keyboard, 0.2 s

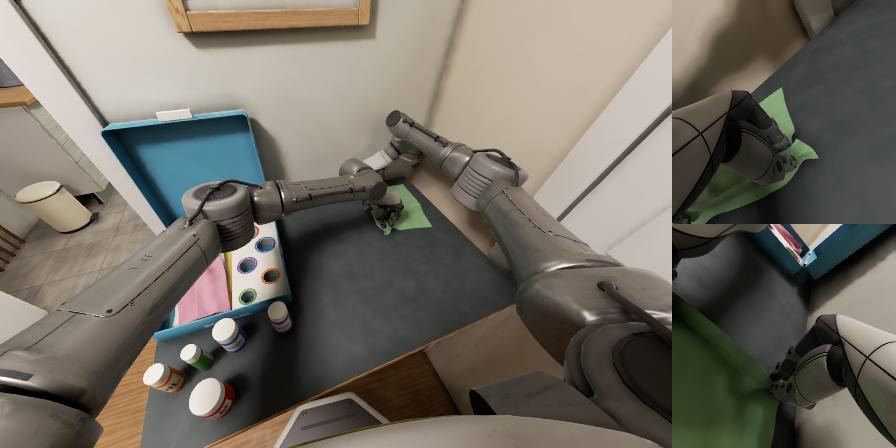R 118 519 688, -10 99 13, -96 -6 -28, 0, tips 17 41 134, 24 53 135, 7 52 136, -11 51 132. L 168 541 518, 2 100 1, -97 2 -24, 0, tips 17 -43 132, 20 -58 135, 7 -56 134, -11 -52 132. Base. Head -12 46. Camera 557, 0 72 69, 100 0 0

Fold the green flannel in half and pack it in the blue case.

L> r2 thumb 0 -1 0
